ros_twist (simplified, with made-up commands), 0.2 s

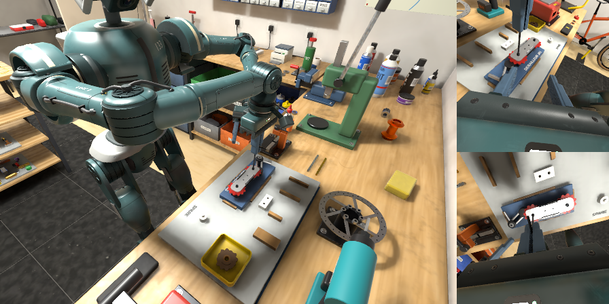R 458 75 145, 1 0 -100, -8 -100 0, 3. L 385 139 100, 34 -81 -47, -92 -39 0, 60. Base. Camera 678 -404 557, -42 65 -64, 82 57 3

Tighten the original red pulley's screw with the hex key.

right_twist: {linear: {x: 0.000, y: 0.000, z: 0.000}, angular: {x: 0.00, y: -0.01, z: -2.22}}
right_gripper: {position: 0.000}
left_twist: {linear: {x: 0.000, y: 0.000, z: 0.000}, angular: {x: 0.00, y: 0.00, z: 0.00}}
left_gripper: {position: 0.060}
cmd_vel: {linear: {x: 0.000, y: 0.000}, angular: {z: 0.00}}
